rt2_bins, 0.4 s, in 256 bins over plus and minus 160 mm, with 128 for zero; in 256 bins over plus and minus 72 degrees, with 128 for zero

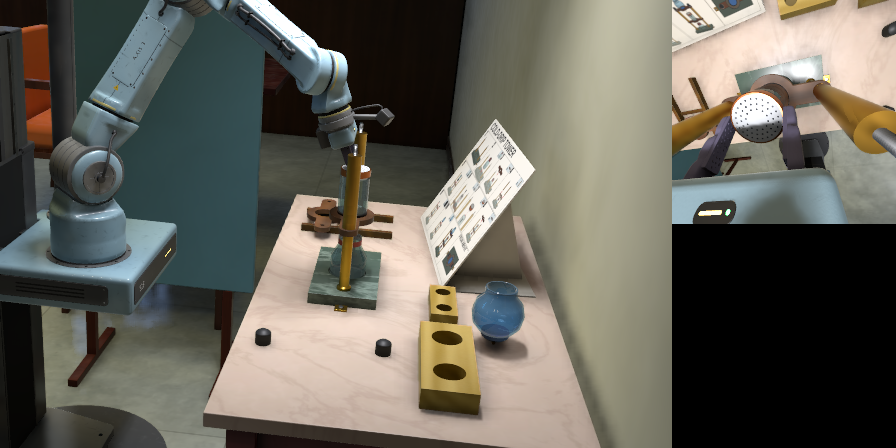R 579 -1 242, 38 1 -92, 1 -100 0, 56. Camera 671 -1547 702, -7 94 -35, 99 10 7

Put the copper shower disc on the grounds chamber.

0 128 128 125 128 128 128 86
